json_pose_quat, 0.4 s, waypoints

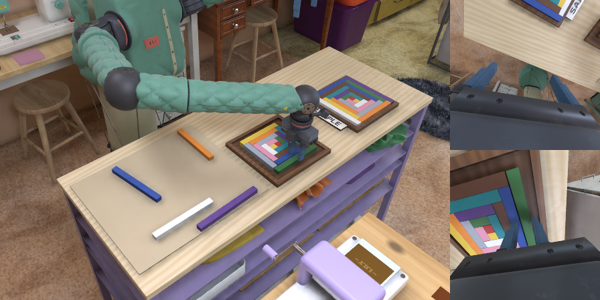R 905 -133 39, 0 0 -100, 98 -18 0, 29. L 630 303 290, 0 0 -100, 0 -100 0, 110. Camera 1384 -1063 983, -47 57 -67, 77 64 0
{"right": {"position": [0.905, -0.133, 0.039], "rotation": [0.002, 0.769, 0.639, 0.000], "gripper": 0.029}, "left": {"position": [0.630, 0.303, 0.290], "rotation": [0.001, 1.000, 0.001, 0.000], "gripper": 0.110}}

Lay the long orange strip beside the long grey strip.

{"right": {"position": [0.905, -0.135, 0.038]}, "left": {"position": [0.629, 0.304, 0.290]}}
